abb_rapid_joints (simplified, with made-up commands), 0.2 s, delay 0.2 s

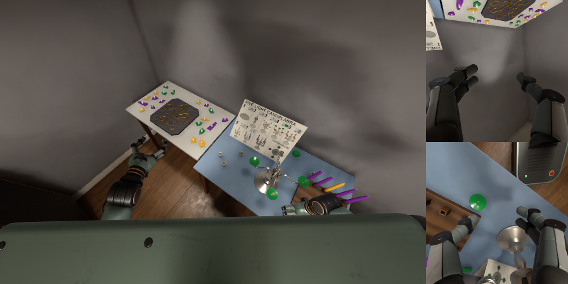R joints -44 45 109 37 -60 -72, 199 -409 892, 1 2 -100, 4 100 2, 66, tips 0 -42 145, 12 41 146, -12 41 146. L joints -36 12 136 0 -25 -90, 450 243 1177, 96 -8 -25, 13 98 17, 68, tips 0 43 146, 12 -41 147, -12 -42 147. Torso joints 935. Base. Camera 120 -3 1683, 54 -1 -84, -2 -100 0
T_ROB_R: MoveAbsJ [-43.6,45.4,109.2,37.0,-59.9,-72.4], v10, fine, tool0;
T_ROB_R: g_MoveTo 66.4;
T_ROB_R: Set_thumb [0.0,-42.2,145.2];
T_ROB_R: Set_index [11.5,41.4,146.5];
T_ROB_R: Set_middle [-11.5,41.2,146.5];
T_ROB_L: MoveAbsJ [-35.8,12.4,136.1,0.2,-24.5,-90.0], v10, fine, tool0;
T_ROB_L: g_MoveTo 67.6;
T_ROB_L: Set_thumb [0.0,43.2,145.6];
T_ROB_L: Set_index [11.5,-41.1,146.8];
T_ROB_L: Set_middle [-11.5,-41.8,147.0];
Set_torso [935.0];
Set_base [0.0,0.0,0.0];

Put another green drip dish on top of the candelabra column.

T_ROB_R: MoveAbsJ [-37.1,43.1,92.6,43.1,-54.0,-66.3], v400, fine, tool0;
T_ROB_R: g_MoveTo 67.3;
T_ROB_R: Set_thumb [0.0,-42.4,145.2];
T_ROB_R: Set_index [11.5,41.7,146.5];
T_ROB_R: Set_middle [-11.5,41.0,146.4];
T_ROB_L: MoveAbsJ [-35.8,12.5,136.1,0.1,-24.5,-89.9], v10, fine, tool0;
T_ROB_L: g_MoveTo 67.8;
T_ROB_L: Set_thumb [0.0,43.5,145.5];
T_ROB_L: Set_index [11.5,-41.4,146.9];
T_ROB_L: Set_middle [-11.5,-42.1,147.0];
Set_base [0.1,0.1,0.0];
